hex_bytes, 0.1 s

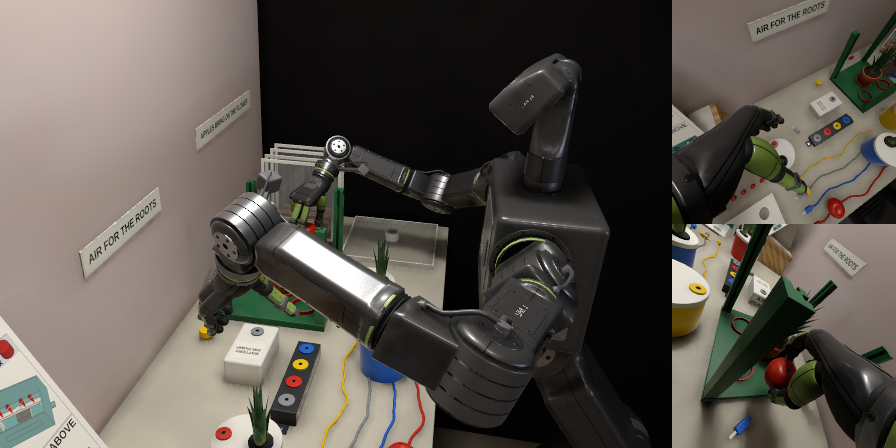R -57 701 1373, -11 98 -14, -59 -18 -79, 48, tips 15 13 124, 24 75 126, 6 77 125, -10 43 56, -22 42 51. L -104 503 726, 41 85 32, 89 -30 -36, 96, tips 15 10 124, 21 -104 125, 4 -105 126, -12 -105 122, -27 -100 105. Base. Camera 835, 1 44 90, 100 -2 0

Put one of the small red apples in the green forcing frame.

89185989D800820740A91800800800800800800800800800800800800800800800800800800800800800000800800800800800800800800800800800800800800800800800800
